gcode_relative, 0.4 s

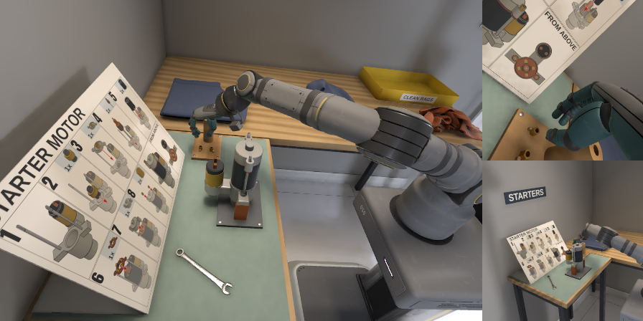R 629 -223 69, 7 -12 -99, 97 -23 10, 15, tips 13 26 104, 20 53 106, 5 53 105. Base. Camera 577 357 516, -9 -73 -68, -99 1 12

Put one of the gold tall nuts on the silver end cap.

G91 G1 X0.6 Y-1.0 Z-9.6 A0.0 B0.0 C0.0 S15.2
